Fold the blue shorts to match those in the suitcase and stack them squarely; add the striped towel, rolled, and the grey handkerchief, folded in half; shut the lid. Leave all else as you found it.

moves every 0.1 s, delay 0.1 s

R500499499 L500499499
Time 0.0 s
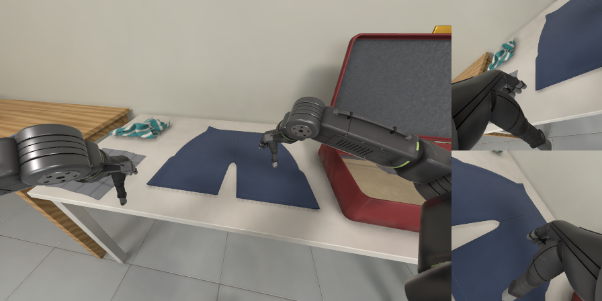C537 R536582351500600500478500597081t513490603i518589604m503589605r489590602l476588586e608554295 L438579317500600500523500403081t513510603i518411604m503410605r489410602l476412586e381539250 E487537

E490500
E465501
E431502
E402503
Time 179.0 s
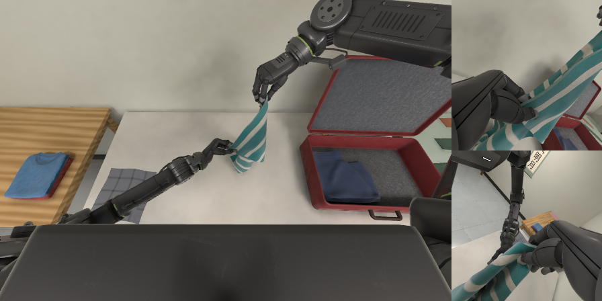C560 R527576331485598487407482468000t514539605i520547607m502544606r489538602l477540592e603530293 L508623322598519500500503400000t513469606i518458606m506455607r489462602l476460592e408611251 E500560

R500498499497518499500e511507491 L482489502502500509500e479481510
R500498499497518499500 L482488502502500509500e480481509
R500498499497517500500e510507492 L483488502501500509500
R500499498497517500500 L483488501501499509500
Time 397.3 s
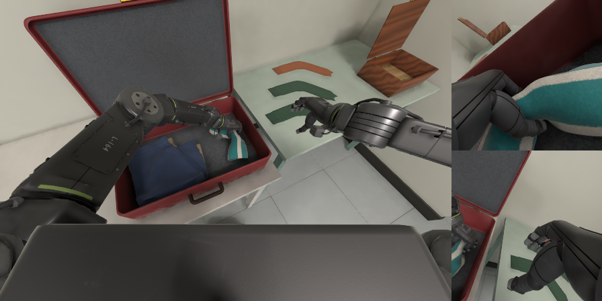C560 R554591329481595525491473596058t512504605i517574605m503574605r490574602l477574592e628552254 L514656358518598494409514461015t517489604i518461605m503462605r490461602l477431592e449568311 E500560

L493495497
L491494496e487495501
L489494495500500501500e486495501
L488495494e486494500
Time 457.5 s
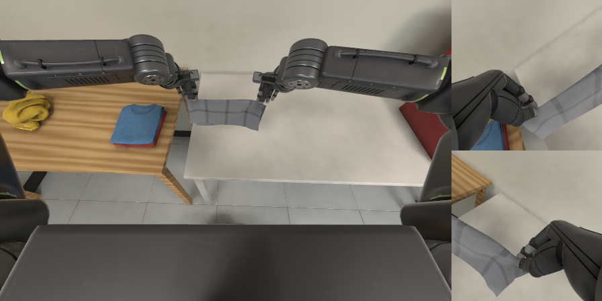C560 R529588346482598500504500600000t513533604i518542605m504538604r489538602l477540592e606542293 L475588348518598499497500400000t513467604i519458605m503460604r490462602l477460591e398535292 E500560

Re499487501
hold
hold
hold
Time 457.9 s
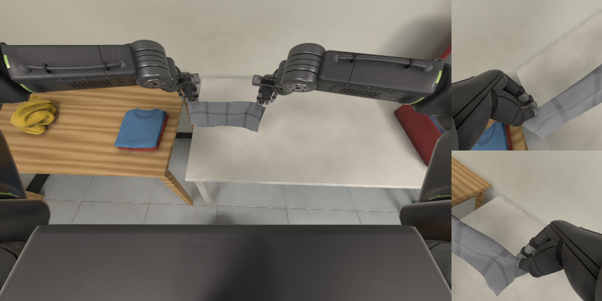C560 R529590346482598500504500600000t513533604i518542605m504538604r489538602l477540592e606544293 L475590348518598499497500400000t513467604i519458605m503460604r490462602l477460591e398536293 E500560

hold
hold
B500497500
B501493500
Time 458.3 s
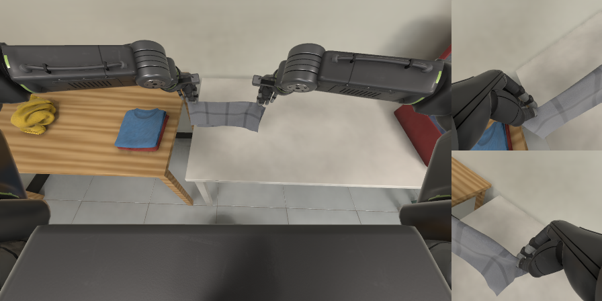C560 R529590346482598500504500600000t513533604i518542605m504538604r489538602l477540592e606544293 L475590348518598499497500400000t513467604i519458605m503460604r490462602l477460591e398536293 E500560

L501499500 B501489500
L502499500 B501485499
R503500500 B501481499
B502477499
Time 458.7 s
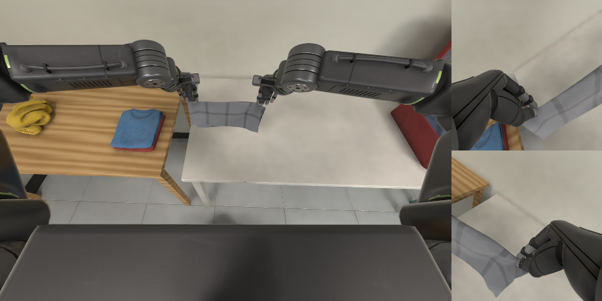C560 R529590346483598500504500600000t513533604i518542605m504538604r489538602l477540592e606544293 L475590348518598499497500400000t513467604i519458605m503460604r490462602l477460591e398536292 E500560

B502473499
B503470499
B503466499
B503462498
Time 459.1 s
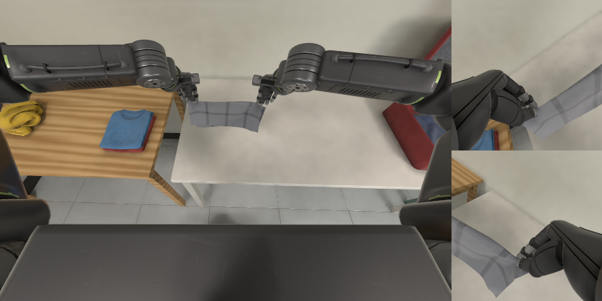C560 R529590346483598501504500600000t513533604i518542605m504538604r489538602l477540592e605544293 L475590348518598499497500400000t513467604i519458605m503460604r490462602l477460591e397536292 E500560

B503459498
B504456498
B504452499
B504449498
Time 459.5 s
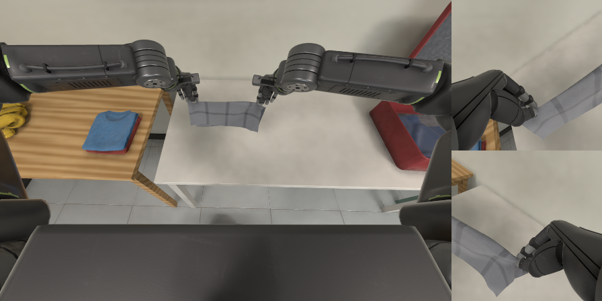C560 R529590346483598501504500600000t513533604i518542605m504538604r489538602l477540592e604544293 L475590348518598499497500400000t513467604i519458605m503460604r490462602l477460591e396536292 E500560

B504446498
B505444498
B505441498
B505439497
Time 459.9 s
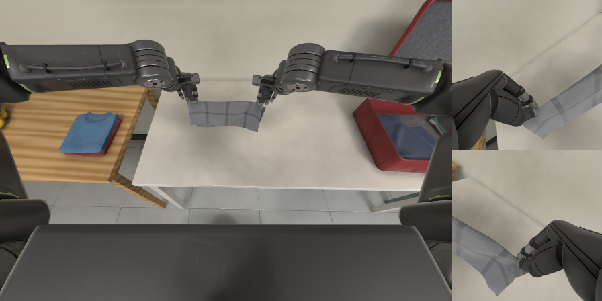C560 R529590346482598501504500600000t513533604i518542605m504538604r489538602l477540592e603544293 L475590348518598499497500400000t513467604i519458605m503460604r490462602l477460591e395536292 E500560

B505437498
B505436498
B506434497
B506432497
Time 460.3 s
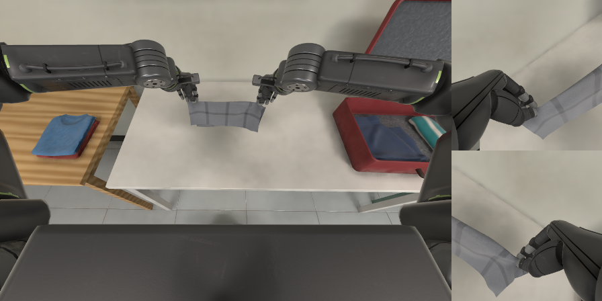C560 R529590346482598500504500600000t513533604i518542605m504538604r489538602l477540592e603544293 L475590348518598499497500400000t513467604i519458605m503460604r490462602l477460591e395536292 E500560

B506431498
B505430498
B505429497
B506429497
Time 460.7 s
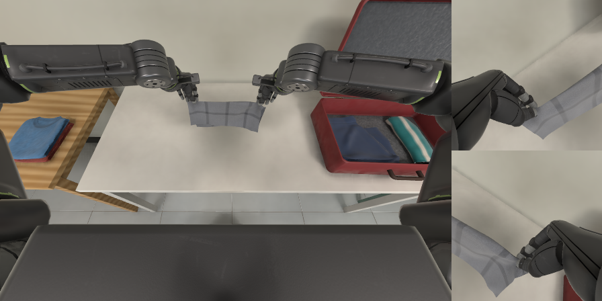C560 R529590346482598500504500600000t513533604i518542605m504538604r489538602l477540592e602543293 L475590348518598499497500400000t513467604i519458605m503460604r490462602l477460591e394536292 E500560

B506429497
B506429497
B506429497
B506430497
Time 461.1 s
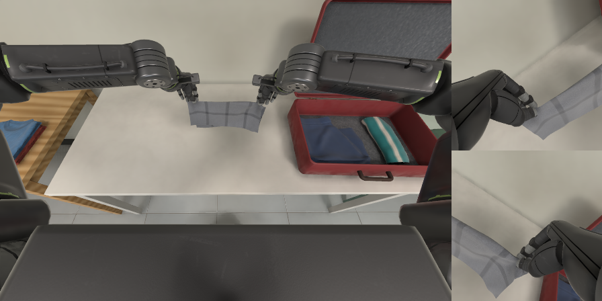C560 R529590346482598500504500600000t513533604i518542605m504538604r489538602l477540592e602544293 L475590348518598499497500400000t513467604i519458605m503460604r490462602l477460591e394536292 E500560

B505430498
B505431498
B506433497
B506435497
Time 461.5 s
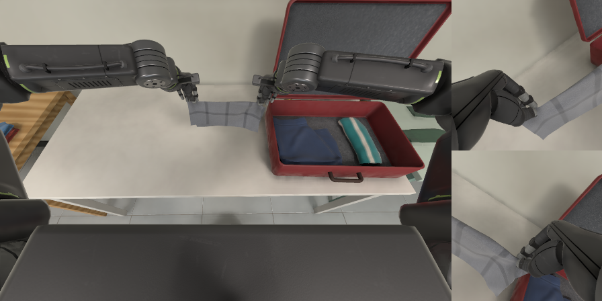C560 R528590346482598501504500600000t513533604i518542605m504538604r489538602l477540592e602544293 L475590348518598499497500400000t513467604i519458605m503460604r490462602l477460591e394536292 E500560

B505436498
B505437498
B505439498
B505442498
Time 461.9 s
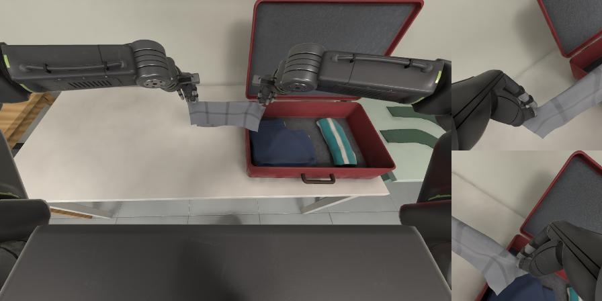C560 R529590346482598500504500600000t513533604i518542605m504538604r489538602l477540592e603544293 L475590348518598499497500400000t513467604i519458605m503460604r490462602l477460591e395536292 E500560

B504445498
B504448498
B504450498
B504453498
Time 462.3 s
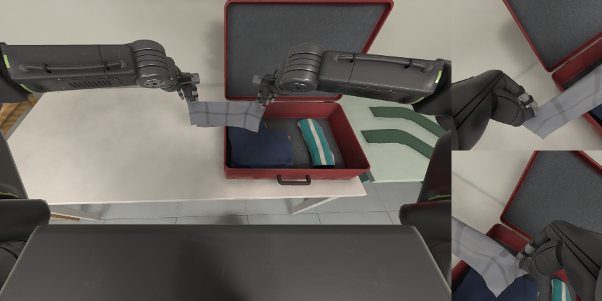C560 R528590346482598500504500600000t513533604i518542605m504538604r489538602l477540592e603543293 L475590348518598499497500400000t513467604i519458605m503460604r490462602l477460591e395536292 E500560

B504457498
B503460498
B503463499
B503467499
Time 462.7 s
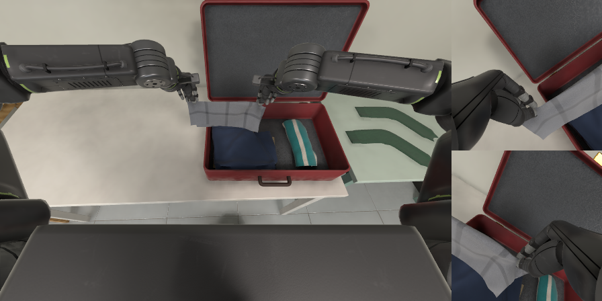C560 R528590346482598500504500600000t513533604i518542605m504538604r489538602l477540592e604543293 L475590348518598499497500400000t513467604i519458605m503460604r490462602l477460591e396536292 E500560

B503471499
B502474499
B502478499
B501483499
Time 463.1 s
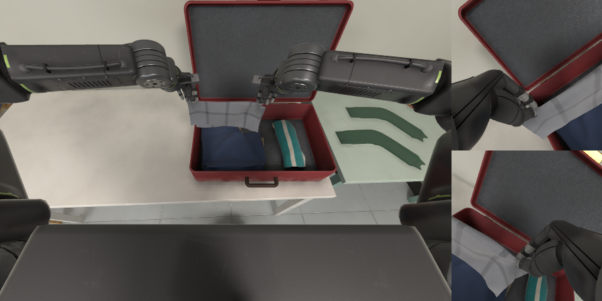C560 R528590346482598500504500600000t513533604i518542605m504538604r489538602l477540592e605543293 L475590348518598499497500400000t513467604i519458605m503460604r490462602l477460591e397536292 E500560

B501487499
B501490500
B501494500
hold
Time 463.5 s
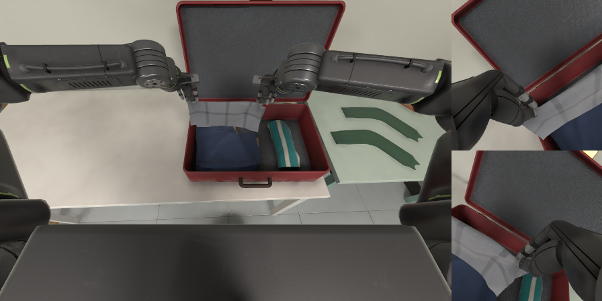C560 R528590346482598501504500600000t513533604i518542605m504538604r489538602l477540592e605544293 L475590348518598499497500400000t513467604i519458605m503460604r490462602l477460591e397536293 E500560

hold
hold
hold
hold
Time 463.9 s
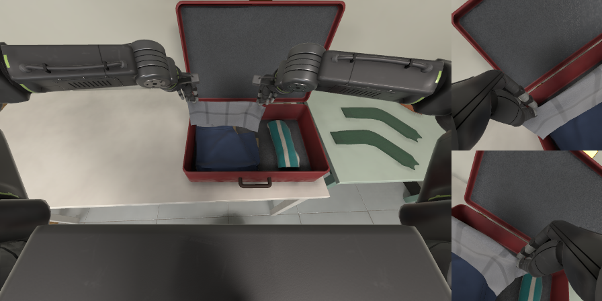C560 R529590346482598500504500600000t513533604i518542605m504538604r489538602l477540592e606543293 L475590348518598499497500400000t513467604i519458605m503460604r490462602l477460591e398536293 E500560

hold
R500499499 L500499499
hold
hold
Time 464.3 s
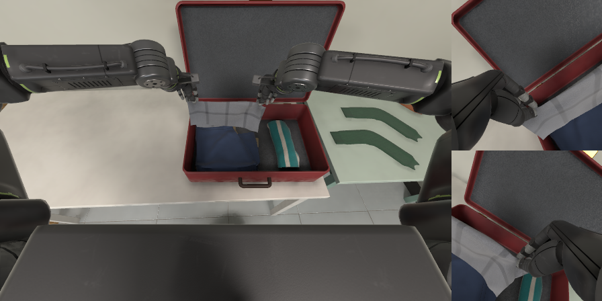C560 R528590346482598500504500600000t513533604i518542605m504538604r489538602l477540592e606543293 L475590348518598499497500400000t513467604i519458605m503460604r490462602l477460591e398536292 E500560

hold
R501500499 L500500499
hold
hold
hold
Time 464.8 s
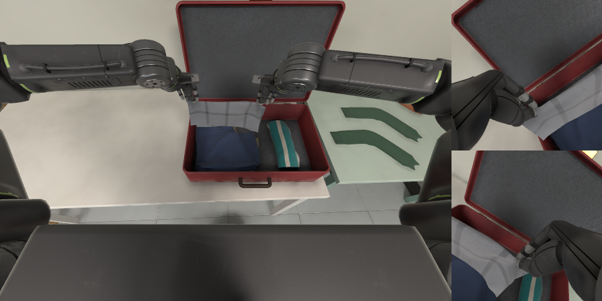C560 R528590346482598501504500600000t513533604i518542605m504538604r489538602l477540592e606543293 L475590348518598499497500400000t513467604i519458605m503460604r490462602l477460591e398536293 E500560

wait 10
R500502497 L500502497
R501505494 L500504493
R501508491500499500500 L500508489
R501510488 L501510486500499500500
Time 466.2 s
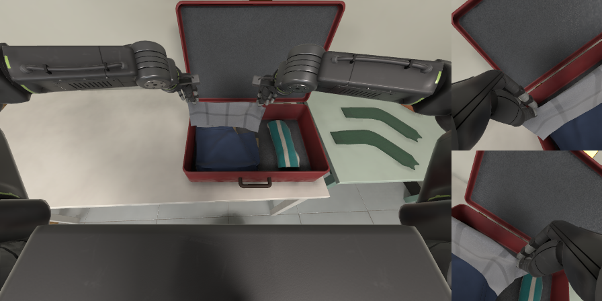C560 R528590345482598500504500600000t513533604i518542605m504538604r489538602l477540592e606544293 L476591347518598499497500400000t513467604i519458605m503460604r490462602l477460591e398537293 E500560

R501512486 L501512485
R501513486500499500500 L502513484
R501514487 L502513485500499500500
R501514487500499500500 L502513485
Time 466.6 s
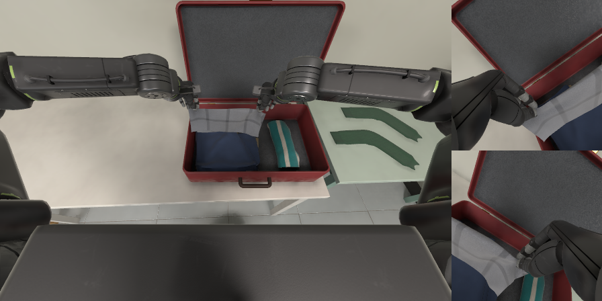C560 R529594342482598500503500600000t513533604i518542605m504538604r489538602l477540592e608546292 L476594343518598499498500400000t513467604i519458605m503460604r490462602l477460591e397539292 E500560

R501514487 L501514485
R501514487500499500500 L501514485
R501514488 L501514485500499500500
R501515488500499500500 L501514486
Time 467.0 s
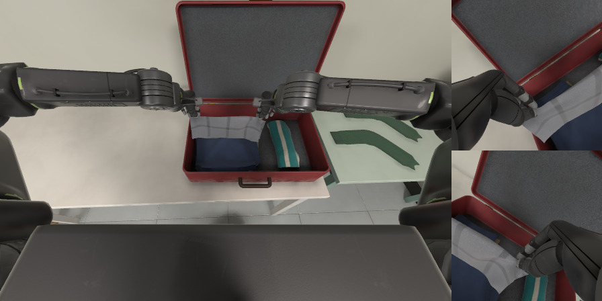C560 R529599338482598500502500600000t513533604i518542605m504538604r489538602l477540592e609548291 L476599339518598500498500400000t513467604i519458605m503460604r490462602l477460591e397541292 E500560

R501515488500499500500 L501514487500499501500
R501515488 L501515487e501506502
R500515488500499500500 L501515487e502507502
R500515489500499500500e501506498 L501515487500499500500e501506501
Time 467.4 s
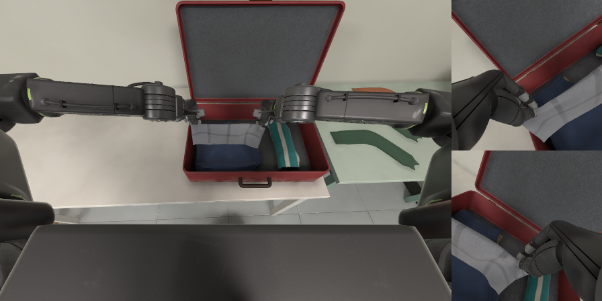C560 R529604335482598500501500600000t513533604i518542605m504538604r489538602l477540592e610551290 L477604335517599500499500400000t513467604i519458605m503460604r490462602l477460591e397544293 E500560

R500516489e500506499 L501516487
R500516488500499500500 L500516487
R500517488 L500517487500499500500
R501516489 L500517487
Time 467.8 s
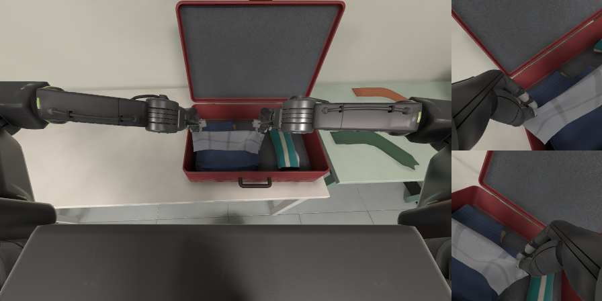C560 R529609331482598500500500600000t513533604i518542605m504538604r489538602l477540592e610553289 L477609331517598500500500400000t513467604i519458605m503460604r490462602l477460591e397546293 E500560

R501517489500499500500 L501517488
R501517490 L501517489
R500517492 L500517491
R500518493 L500518492500499500500
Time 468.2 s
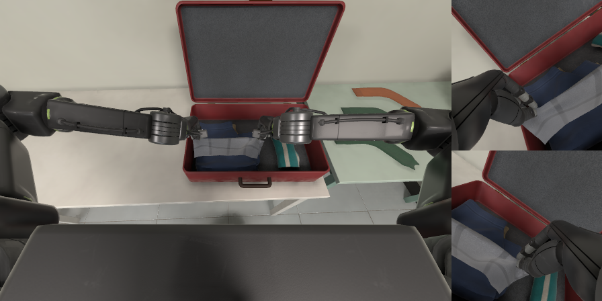C560 R530614328482598500499500600000t513533604i518542605m504538604r489538602l477540592e611556288 L477614328517598500501500400000t513467604i519458605m503460604r490462602l477460591e398550293 E500560

R500518496499499500500 L500518495499499500500
R500518498498499500500 L500518498498499500500
R500518502497500500500 L499518502497500500500e505506503
R500518504496500500500e495504505 L499518504497500500500e506504503
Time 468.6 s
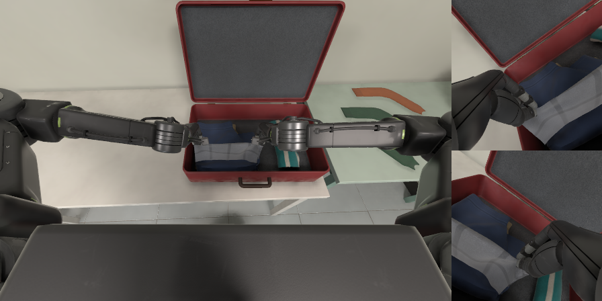C560 R530620327482598499498501600000t513533604i518542605m504538604r489538602l477540592e610560288 L478620326517598499502499400000t513467604i519458605m503460605r490462602l477460591e398554294 E500560

R500518505496500500500 L499518505496500500500
R500518506496500500500 L499518506495500500500
R500516506496500500500 L500516506495500500500
R499514506496500500500 L500514506496500500500
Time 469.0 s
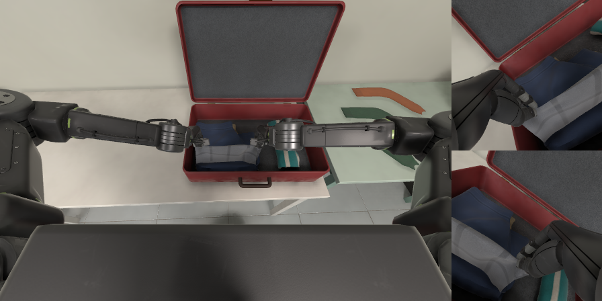C560 R530626329483598494498505600000t513533604i518542605m504538604r489538602l477540592e609561289 L477626328517598495502494400000t513467604i519458605m503460605r490462602l477460591e400555295 E500560

R500511505496500500500 L500511505497500500500
R500508504 L499508504498500500500
hold
R500502501
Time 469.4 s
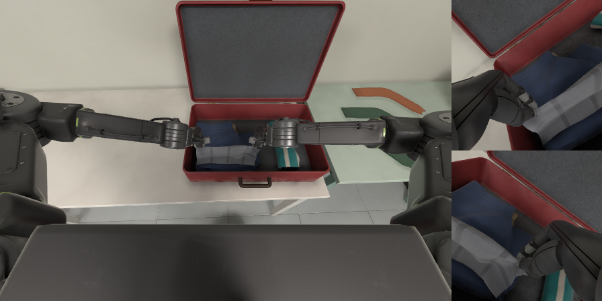C560 R530631330483598490498510599000t513533604i518542605m504538604r489538602l477540592e607563290 L477631330517598491502490400000t513467604i519458605m503460605r490462602l477460591e401557295 E500560

L500500499
L500500499
hold
hold
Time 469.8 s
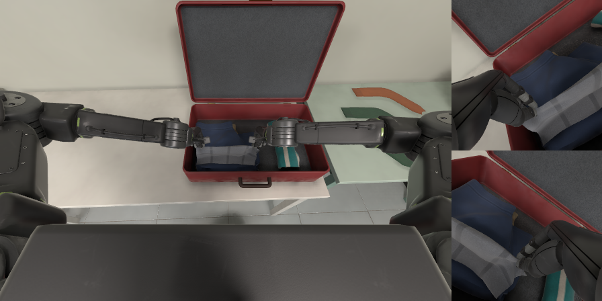C560 R530631331483598490498510599000t513533604i518542605m504538604r489538602l477540592e607563290 L477631330517598490502490401000t513467604i519458605m503460605r490462602l477460591e401557296 E500560

R500501501499500500500 L500502501499500500500
R499504503497500500500 L500504503497500500500
R499507506496500500500 L499508507495500500500
R499510509494500500500 L499510509494500499500
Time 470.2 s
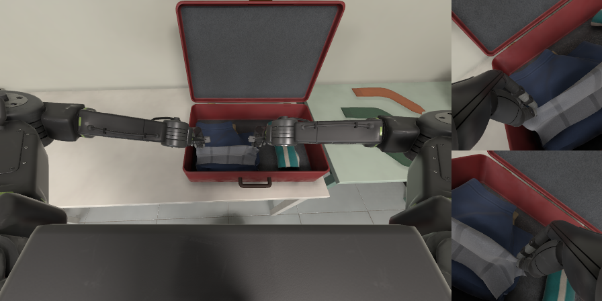C560 R529632332483598488498512599000t513533604i518542605m504538604r489538602l477540592e607563291 L477632331517598488502488401000t513467604i519458605m503460605r490462602l477460591e401557296 E500560

R499512510494500499500 L499512511494500499500
R499512511494500499500 L499512511494500499500
R499512511494500500500 L499512511494500500500
R500512511493500500500 L499512510493499500500
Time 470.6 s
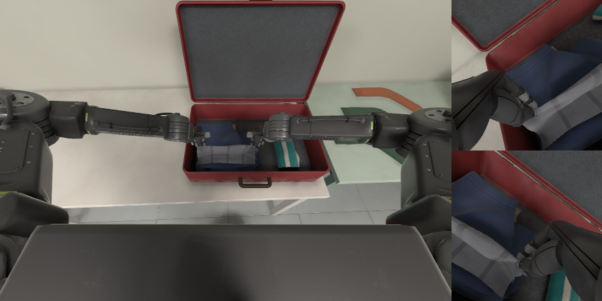C560 R529636335483597481498519598000t513533604i518542605m504539604r489538602l477540592e604563293 L477636334518597481501481402000t513466604i519458605m503460605r490462602l477460591e403558297 E500560

R500512511493499500500e488499510 L499513510493499500500
R500512511494499500500 L500513510494500500500
R500512512494500500500 L500513511494500500500e512500508
R499512511494500500500 L499512511494500500500
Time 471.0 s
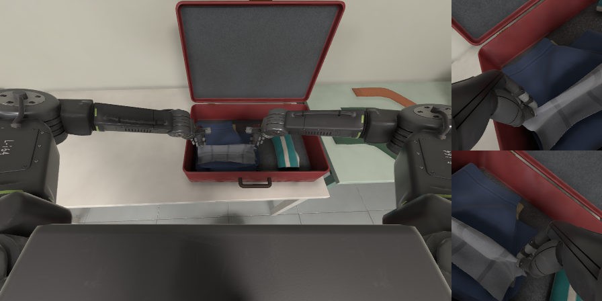C560 R529640338483595473498527596000t513533604i518542605m504539604r489538602l477540592e601564295 L477640337518595474502473404000t513466604i519458605m503460605r490462602l477460591e406559299 E500560

R499512511494500500500 L499512511494500500500
R499513511494500500500 L499512511494499500500
R500513511494500500500m500495497 L499512510494499500500
R500512511495500500500 L500512511495499500500
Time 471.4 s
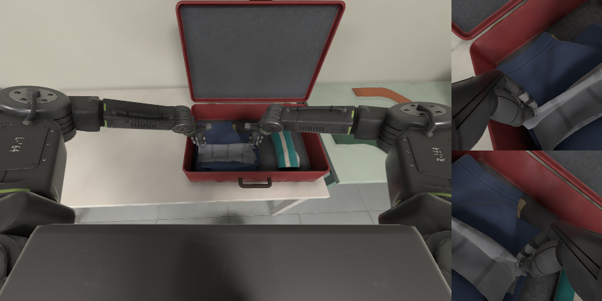C560 R529644342483593467498533594000t513533604i518542605m504539604r489538602l477540592e597565298 L477644341518593467502466406000t513466604i519458605m503460605r490462602l477460591e410559301 E500560

R500512511495500500500 L500512511495500500500
R499512511495500500500 L500512511495500500500
R499512511495500499500 L499512511495500500500
R499512511495500499500 L499512510495500500500
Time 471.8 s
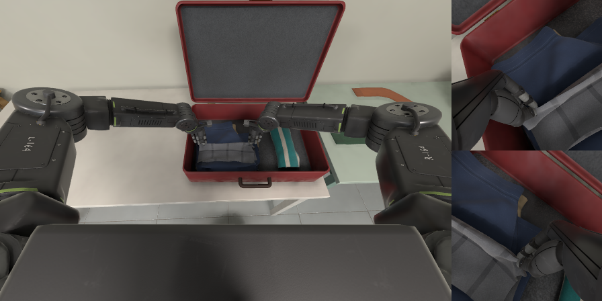C560 R529648346483590461497539592000t513533604i518542605m504538604r489538602l477540592e593567300 L476649344518590462502460408000t513466604i519458606m503460605r490462602l477460591e413561303 E500560

R500511511496500500500 L499511510496500500500
R499510509496500500500 L500510508496500500500
R500508507 L500508506
R500506505498500500500 L500506505498499500500
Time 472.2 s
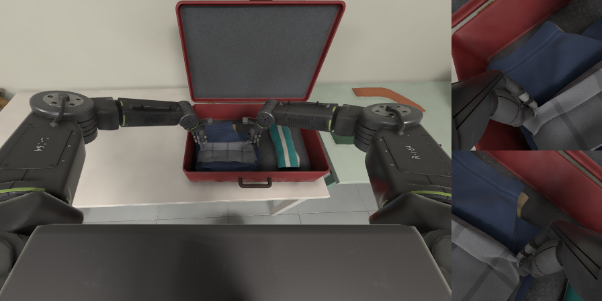C560 R528652349484588456497544590000t513533604i518542605m504538604r489538602l477540592e588569302 L476652347518588457502456410000t513466604i519458606m503460605r490462602l477460591e417564304 E500560

hold
hold
hold
hold
hold
